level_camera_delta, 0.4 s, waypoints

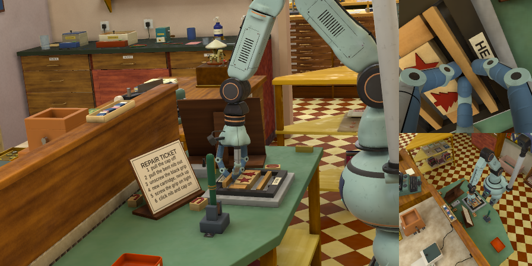R 56 599 1700, -9 99 -6, -19 4 98, 12, tips 0 -13 146, 15 8 148, -11 5 146. Base. Camera 650, -2 26 96, 100 8 0

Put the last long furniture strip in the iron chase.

R517503493502500500488t500504499i491496496m505498498 B500500500
